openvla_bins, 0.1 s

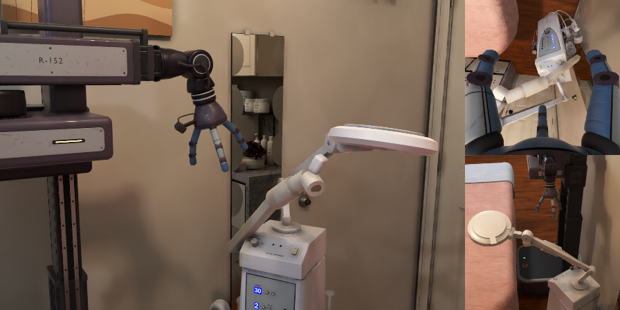R -32 6 1204, 25 92 30, -15 -27 95, 142, tips 0 -82 147, 71 41 147, -71 41 147. Camera 660, 0 -99 -16

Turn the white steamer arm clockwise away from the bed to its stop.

127 128 130 129 127 127 255 128 128 128 128 128 128 128 128 128
